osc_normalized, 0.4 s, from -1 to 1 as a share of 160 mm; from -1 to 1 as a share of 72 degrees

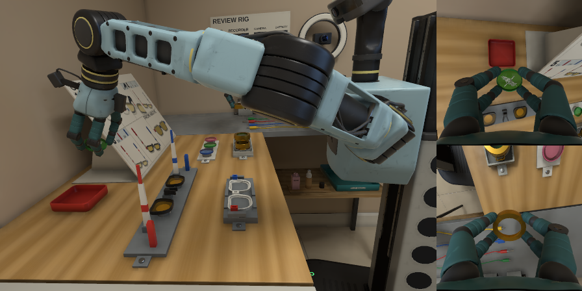R 434 -218 126, 0 0 -100, 100 9 0, 37, tips 19 -26 131, 19 27 131, -19 28 131, -19 -27 131. L 611 359 146, 42 -14 -90, 15 -96 22, 26, tips 19 21 130, 19 -21 131, -19 -20 130, -19 21 131. Base. Camera 211 766 290, 30 -90 -31, -95 -29 -6

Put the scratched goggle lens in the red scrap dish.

[0.000, 0.000, 0.000, 0.000, 0.000, 0.000, 0.60, 0.000, 0.000, 0.000, 0.000, 0.000, 0.000, 0.000, 0.000, 0.000, 0.000, 0.000, 0.000, 0.325, 0.014, -0.315, 0.000, 0.000, 0.000, 0.80, 0.000, 0.000, 0.000, 0.000, 0.000, 0.000, 0.000, 0.000, 0.000, 0.000, 0.000, 0.000, 0.000, 0.000, 0.000]
